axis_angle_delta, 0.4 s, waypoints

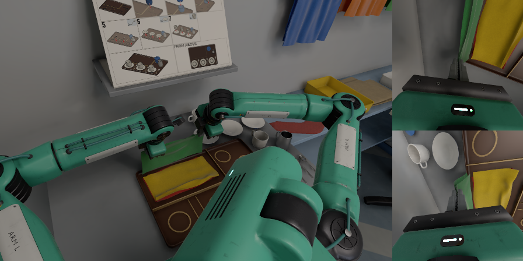R 587 -228 138, 43 1 -90, -90 0 -43, 2. L 581 -24 137, 44 1 -90, -90 0 -44, 2. Base. Camera -21 170 774, 64 -40 -65, -47 -88 8

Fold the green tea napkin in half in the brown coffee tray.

right position: 0.0 0.0 0.0; rotation: -0.60 -0.75 -0.27 0.1; gripper: 0.0
left position: -0.1 0.0 0.0; rotation: 0.57 -0.80 0.17 0.1; gripper: 0.0
base: 0.0 0.0 0.0
